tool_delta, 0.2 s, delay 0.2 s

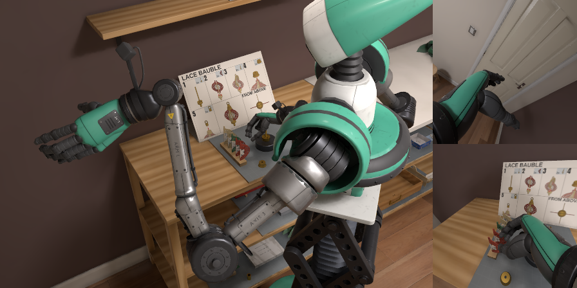R 77 946 1293, -59 77 -26, -49 -8 87, 13, tips 15 33 125, 24 61 126, 6 61 125, -10 40 66, -22 39 60. L -328 434 664, -83 31 46, 45 -10 89, 96, tips 15 12 123, 21 -106 124, 4 -106 125, -13 -107 122, -28 -104 102. Base. Camera 1875, -4 60 80, 100 6 0

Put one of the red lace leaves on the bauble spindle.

R499501536500500500499t500500500i500500500m500500500r500501500l500499500 L500500500
